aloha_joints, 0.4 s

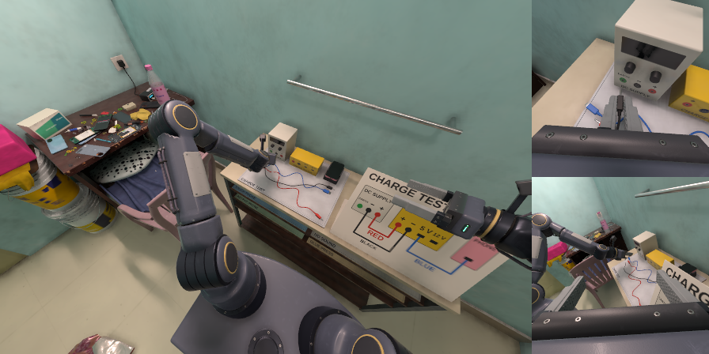R joints 7 1 -12 115 60 72 80, 404 -155 1074, 32 91 -27, 87 -40 -30, 110. L joints 32 42 24 109 35 -36 120, 595 325 802, 75 20 -63, 25 -97 -1, 10. Torso joints 429. Base. Camera 38 36 1436, 54 29 -79, 47 -88 0
[0.557, 0.739, 0.416, 1.909, 0.617, -0.632, 2.098, 0.09, 0.121, 0.020, -0.213, 2.011, 1.044, 1.265, 1.389, 1.00, 0.429, 0.000, 0.000, 0.000]

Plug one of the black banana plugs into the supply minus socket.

[0.704, 0.797, 0.488, 1.825, 0.307, -0.343, 2.048, 0.00, 0.122, 0.021, -0.213, 2.011, 1.045, 1.264, 1.388, 1.00, 0.429, 0.000, 0.000, 0.000]
